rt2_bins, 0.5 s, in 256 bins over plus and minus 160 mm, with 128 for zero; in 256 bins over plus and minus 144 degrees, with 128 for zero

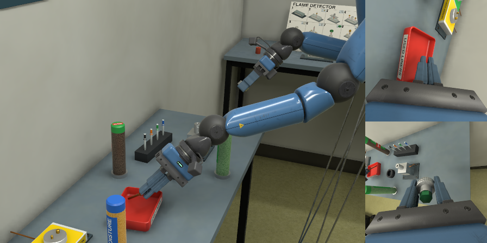R 422 -150 172, 69 14 -71, -16 -93 -33, 37. L 728 320 64, 73 22 -64, 68 -15 72, 5. Camera 691 1225 651, -5 -91 -40, -100 4 3

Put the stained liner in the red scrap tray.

0 128 128 128 128 128 128 251 129 128 127 128 128 128 210
